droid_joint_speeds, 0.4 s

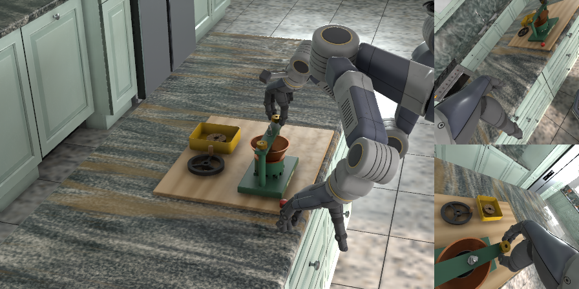R joints -3 26 4 105 -32 -105 39, 482 -294 1040, -1 1 -100, 56 -83 -1, 29, tips 15 25 124, 23 69 126, 7 70 125, -10 43 56, -22 42 51. L joints -21 100 102 122 -66 -101 -135, 369 291 1084, 0 0 -100, -82 57 0, 96, tips 15 12 123, 21 -105 124, 4 -106 125, -13 -107 122, -28 -104 102. Torso joints 696. Base. Camera 384 1392 1865, 14 -87 -47, -99 -14 -3

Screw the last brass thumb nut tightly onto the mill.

[0.57, -0.11, 0.20, 0.17, 1.58, 0.30, -2.12, 0.69, 0.000, 0.000, 0.000, 0.000, 0.000, 0.000, 0.000, 0.000, 0.000, 0.000, 0.000, 0.000, 0.000, 0.000, 0.000, 0.00, 0.00, 0.00, -0.01, 0.00, 0.00, 0.01, 0.00, 0.000, 0.000, 0.000, 0.000, 0.000, 0.000, 0.000, 0.000, 0.000, 0.000, 0.000, 0.000, 0.000, 0.000, 0.000, 0.000, 0.000, 0.000, 0.000]
